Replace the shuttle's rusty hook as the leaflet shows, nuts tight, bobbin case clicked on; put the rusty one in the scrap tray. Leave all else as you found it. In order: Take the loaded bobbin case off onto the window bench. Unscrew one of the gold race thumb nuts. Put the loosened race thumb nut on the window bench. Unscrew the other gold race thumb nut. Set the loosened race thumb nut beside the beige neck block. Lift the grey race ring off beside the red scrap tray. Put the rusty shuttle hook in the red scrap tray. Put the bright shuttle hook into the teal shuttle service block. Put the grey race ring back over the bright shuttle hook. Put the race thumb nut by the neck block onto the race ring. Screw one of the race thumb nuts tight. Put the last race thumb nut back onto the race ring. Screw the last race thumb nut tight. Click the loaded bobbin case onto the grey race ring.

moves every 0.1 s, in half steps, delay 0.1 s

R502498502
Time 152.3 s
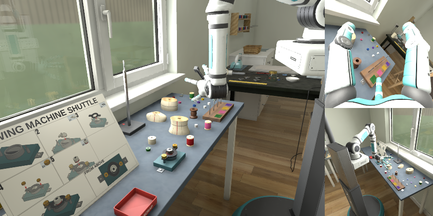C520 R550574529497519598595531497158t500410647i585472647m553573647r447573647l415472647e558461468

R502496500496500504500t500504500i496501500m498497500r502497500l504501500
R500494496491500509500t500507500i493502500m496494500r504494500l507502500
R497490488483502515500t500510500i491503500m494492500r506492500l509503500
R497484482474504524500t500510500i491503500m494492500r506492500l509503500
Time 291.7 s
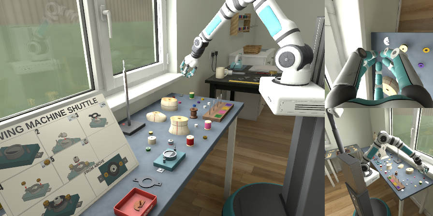C520 R538583638469585543498544410020t500482647i517494647m510515647r489515646l483494646e607470545

hold
hold
hold
R500504502498500498500t500502500i498500500m499498500r501499500l501501500
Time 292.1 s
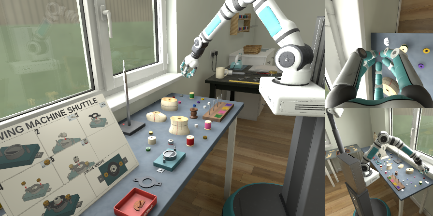C520 R538584639469585542498544410020t500482647i517494647m510515647r489515646l483494646e607470546

R496514506492498497500t500502499i497501499m498497499r502498499l503501499
R495530512485496493500t500506497i492503496m495493496r505494496l508503496
R493540519481496489500t500501500i499500500m500499500r500499500l501500500
R492550523477494488500t500499501m501501501
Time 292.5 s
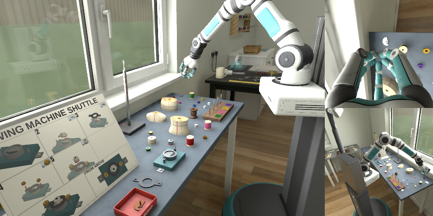C520 R538588640471588537501538408014t500485646i514495646m508512646r491513645l486495645e605474550

R490554525475494488500l497499502
R490552525477494490500
R491544521481494491500
R495532512485496493500
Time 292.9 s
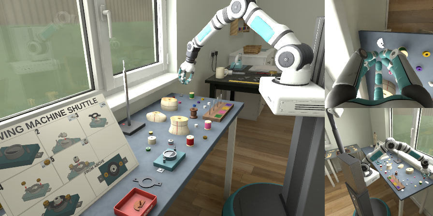C520 R535600645479596519508521403015t500484646i515495646m509512646r490513646l485495646e599488561

R496518506490498495500
R500506502
hold
hold
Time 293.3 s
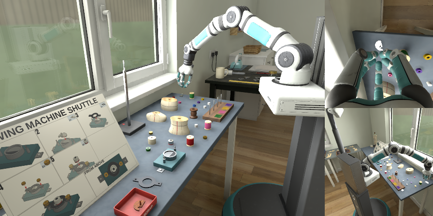C520 R534605647482598510511512401016t500484646i515495646m509512646r490513646l485495646e596497566

hold
R500498498
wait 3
R500506500500500498500
R498516502498500494500
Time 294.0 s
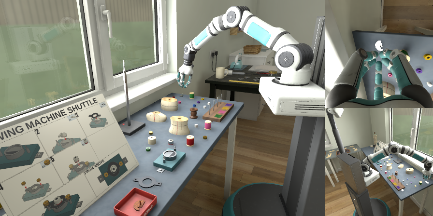C520 R534605647482598510510512401016t500484646i515495646m509512646r490513646l485495646e596497566

R494532504493500488500
R493544509491500485500
R492546507491500487500
R494540504493500488500
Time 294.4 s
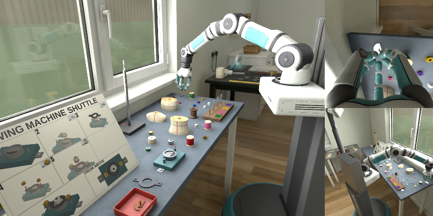C520 R533612649490599506511507401016t500484646i515495646m509513646r490513646l485495646e592507569

R498528502
R500518500500500498500
R502508498
R502504498500500500500
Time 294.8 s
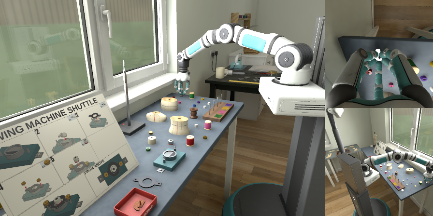C520 R532620649496600502512503401016t500484646i515495646m509513646r490513646l485495646e590517571

hold
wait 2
Rt500503500i497501500m498497500r502498500l503501500
Rt500505500i496502500m497496500r503497500l504501500
Rt500505500i496502500m497496500l504502500
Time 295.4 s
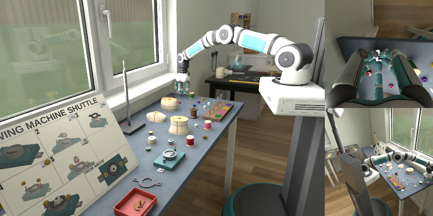C520 R533621649496600502512503401015t500485647i515495646m509512647r490513646l485495646e590518572

Rt500505500i495502500m497496500r503496500l505502500
Rt500505500i495502500m497495500r503496500l505502500
Rt500506500i494502500m496494501r503496500l506501500
Rt500507499i492502501m495493501r504494500l508502501
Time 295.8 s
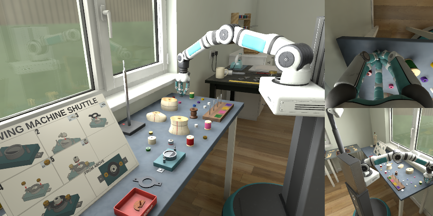C520 R533621649496600502512503401007t500489648i511497648m507509648r493510647l489497648e590518572

Rr505493501
Rt500508496i490503495m493490496r505493496l509503495
Ri489503495r506492494l511503495
Rt500508496i490503495m493490494r505493493
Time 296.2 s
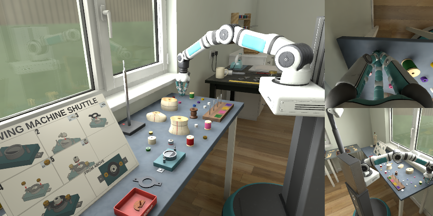C520 R533620649496600502512503401002t500492649i509498651m505508651r495507650l492498650e590518572

Ri491503497r505494495
Ri491503496
Rr504495496
R500496498
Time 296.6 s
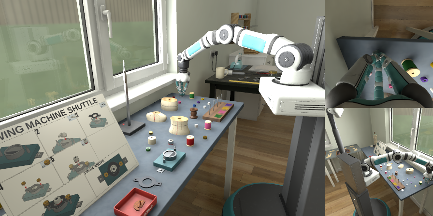C520 R533621649496600502512503401001t500493648i508498651m504507651r495507648l492498650e590518572

R502488498
R504480498
R506470496500500498500m493489494l509503495
R510458493498500498500
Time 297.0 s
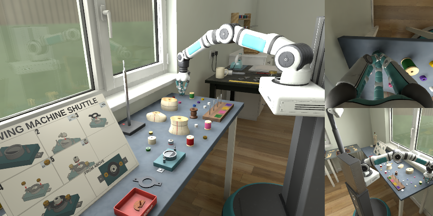C520 R533619649496600502512503401001t500493648i508498651m504508651r495508648l492498650e590516571

R513450489498500496500
R517446489498500496500
R515454489498500496500
R512468493
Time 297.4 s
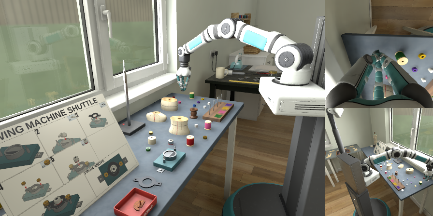C520 R535609648498600501512501401001t500493648i508498651m504508651r495508648l492498650e591509570

R506480496
hold
hold
hold
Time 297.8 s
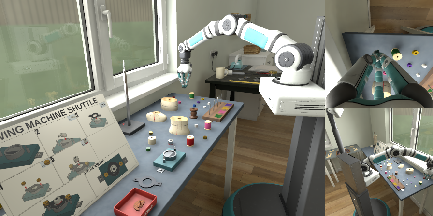C520 R537605647500600500512500401001t500493648i508498651m504508651r495508648l492498650e592506569

hold
hold
R499496482
R495494464502502504500
R492488438505502508500
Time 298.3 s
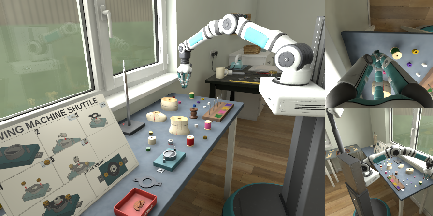C520 R536604643498600501511501401001t500493648i508498651m504508651r495508648l492498650e592502567

R488486417507504510500
R485486403509506511500
R485486399507506514500i491504496m492489494r503494497
R485484397507504514500
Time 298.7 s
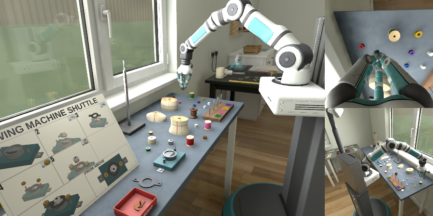C520 R533602627491599506508507401001t500493648i508498651m504508651r495508648l492498650e594489558

R485486397507504512500
R484486395507504512500
R483486397505504514500t499506497r505495496l510504495
R483486397505506514500
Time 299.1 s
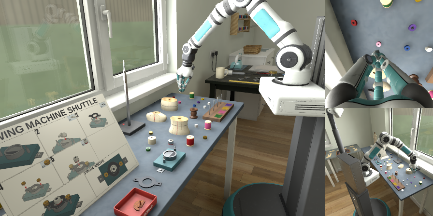C520 R529599604482598512503513401001t500493648i507499651m503508651r494508649l492498650e597475544

R485488397507506512500
R485488397505504512500
R485490399501504512500
R483492399497504508500
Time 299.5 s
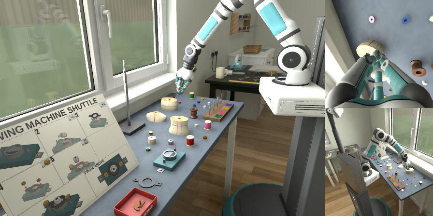C520 R525597581473595518498518402001t500493648i507499651m504508651r494508648l492498650e600466531

R483494399494504504500
R483496399492504505500
R483498399490502505500
R483498399490502503500
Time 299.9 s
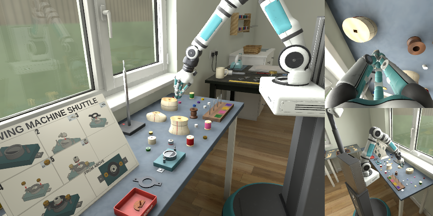C520 R520596559470594515494514401001t500493648i507499651m504508651r494508648l492498650e602462521

R483498399490504503500
R483498399490504503500
R483498401490502503500
R483496401490502503500
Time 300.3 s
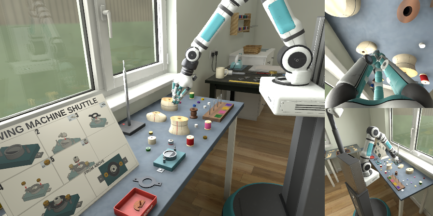C520 R516596536468594509491507401001t500493648i507499651m504508651r494508648l492498650e602461513

R483496399488504503500
R483498399490504503500
R483500399492502501500
R483502399492502497500
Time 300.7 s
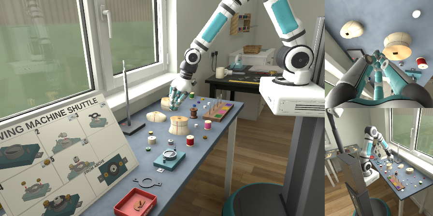C520 R512596513467594504488500401001t500493648i507499651m504508651r494508648l492498650e601461506

R483504401493504492500
R483506401495506488500
R483506399497504486500
R483508399497504486500
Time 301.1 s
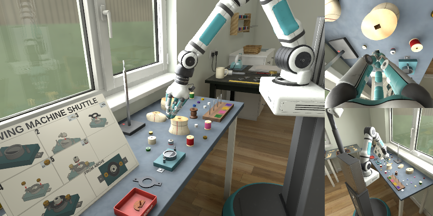C520 R508597491474597502485498401001t500493648i507499651m504508651r494508648l492498650e596463498

R481508401497504486500
R481508401497504486500
R483508401497504484500
R483508401497506484500
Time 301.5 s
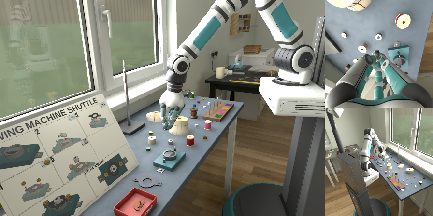C520 R504600468485599502481499402001t500493648i507499651m503508651r494508648l492498650e588469489

R481508401497506486500
R483508405497504488500
R486506415497504488500
R489504437497502490500
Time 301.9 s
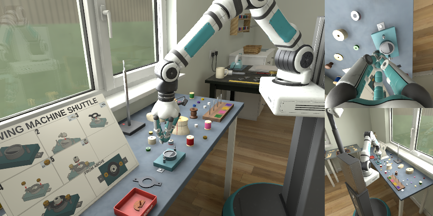C520 R500602446496600501477500403001t500493648i507499651m503508651r494508648l492498650e580479478

R493502460498502494500
R497498484
R502498496
hold
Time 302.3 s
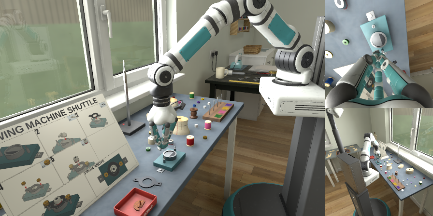C520 R498603438500600500475500403001t500493648i507499651m503508651r494508648l492498650e577485474

Rt499506496i491502495
hold
hold
hold
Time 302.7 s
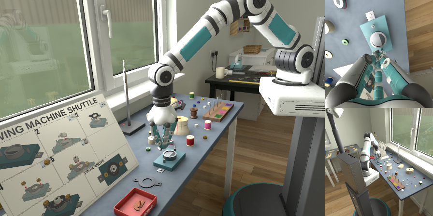C520 R498603438500600500476500403001t500493648i507498650m504507651r494508648l492498650e577485474

hold
R502496504
R502496506
hold
hold
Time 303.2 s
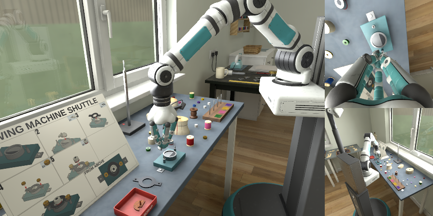C520 R498603439500600500476500403001t500493648i507498650m504507651r494508648l492498650e577484474

hold
R511500509
R519506517t499506497l511503494
R526512522500502500500
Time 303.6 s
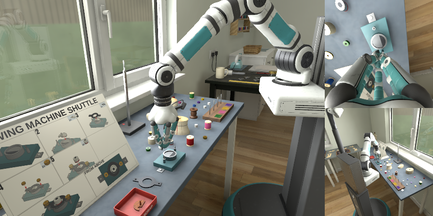C520 R500604441500600500476500403001t500493648i507498650m504507651r494508648l492498650e578483475

R526518524502502502500
R519524519505502510500
R513528509509502515500
R508522501511500517500
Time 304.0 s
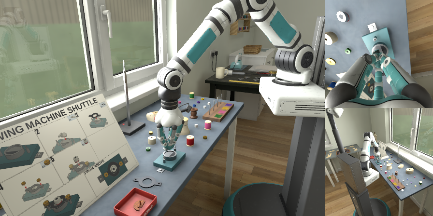C520 R504608444495600502474501403001t500492648i507498650m504507651r494507648l492498650e579481475

R506514500509500515500
R506508500505500510500
R504506500
R502504502
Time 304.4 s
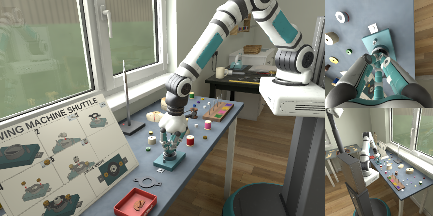C520 R504612444486599508474504404001t500492648i507498650m504507651r494507648l492498650e581481473

R502502502
R504502502
R506502504
R508502503498500496500
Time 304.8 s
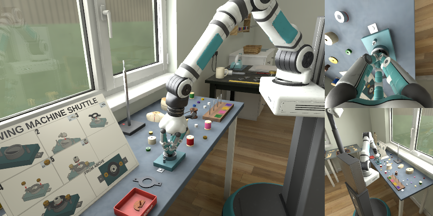C520 R504612444486599508474504404001t500493648i507498650m504507651r494508648l492498650e581481472

R508502499495500492500t500507497l510504495
R504502500495500490500l511503495
R500502500493500488500
R496500502493500488500
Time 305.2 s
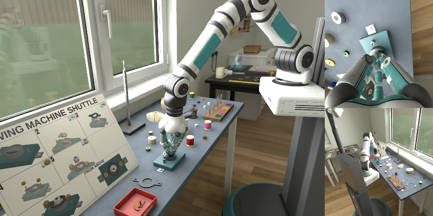C520 R505613443492600505474503403001t500493648i507498650m504507651r494508648l492498651e580482473

R496498504493500488500
R496498504495500490500
R500498506496500494500
R500498504
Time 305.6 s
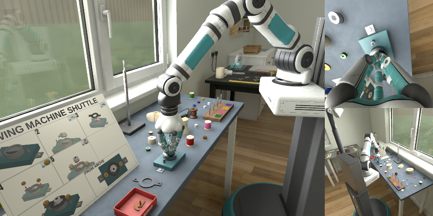C520 R504613444500600501474501403001t500493648i507498650m504507651r494508648l492498651e577484474

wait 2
Rt500505497i493502497m494492496r504496498l508502496
Rt500502499i498501499m498498499r501499499l503501499
Rt500499500i500500499m500501500r500501500l499500500
Ri501500498l499500498
R502498502i502499497m502503499r500501499l498499497
